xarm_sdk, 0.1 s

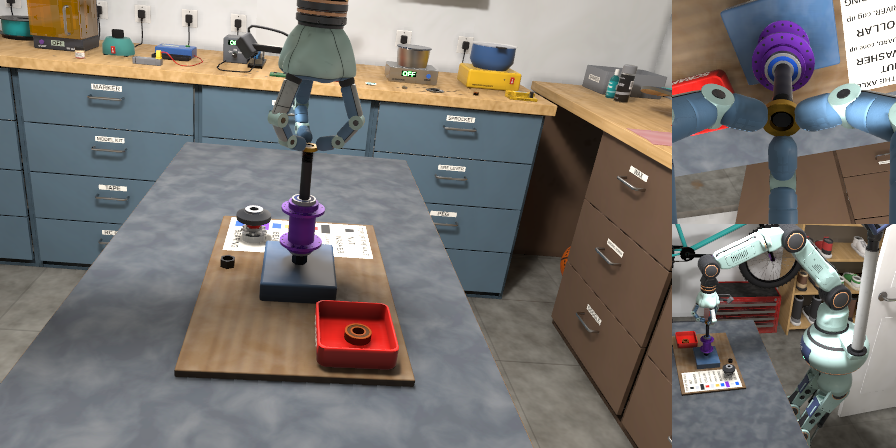R 563 95 1062, -1 0 -100, 64 77 -1, 19, tips 0 -19 132, 16 7 132, -14 7 132. Base. Camera 606 -622 1271, 0 92 -40, 99 4 9
arm.set_servo_cartesian([563.1, 95.2, 1061.6, -179.5, -0.2, 140.1])
arm.set_gripper_position(111)
arm.move_thumb(0.0, -19.3, 132.1)
arm.move_index(15.5, 7.0, 132.0)
arm.move_middle(-13.8, 7.1, 132.2)
base.move(0.0, 0.0, 0.0)

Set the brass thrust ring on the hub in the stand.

arm.set_servo_cartesian([563.1, 95.2, 1056.7, -179.5, -0.2, 140.1])
arm.set_gripper_position(22)
arm.move_thumb(0.0, -16.6, 130.1)
arm.move_index(13.1, 4.9, 130.5)
arm.move_middle(-11.5, 5.5, 130.8)
